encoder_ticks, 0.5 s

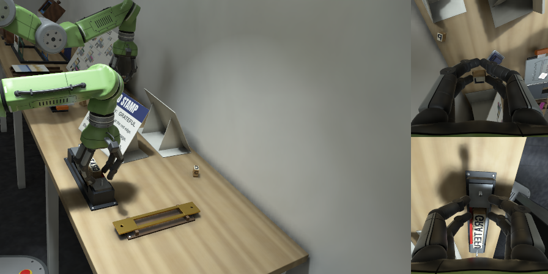R joints -17 -33 65 67 138 122 -52, 402 -98 70, 0 0 -100, -89 -46 0, 31, tips 18 -23 147, 18 23 147, -18 23 146, -18 -24 147. L joints 35 -1 52 64 119 150 92, 447 449 166, 1 0 -100, -99 -13 -1, 0, tips 18 7 146, 18 -6 146, -18 -18 146, -18 18 146. Torso joints 791. Base. Camera 442 -907 600, 25 87 -43, 97 -19 18
1853,1673,2785,2807,3617,3437,1453,31,18,-23,147,18,23,147,-18,23,146,-18,-24,147,2441,2031,2636,2772,3398,3750,3092,0,18,7,146,18,-6,146,-18,-18,146,-18,18,146,791,0,0,2048

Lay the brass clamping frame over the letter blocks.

1912,1733,2808,2784,3561,3527,1565,60,18,-38,147,18,38,147,-18,38,147,-18,-37,147,2263,1867,2905,2686,3330,3828,2666,1,18,5,145,18,-3,144,-18,-14,145,-18,14,145,790,0,0,2048
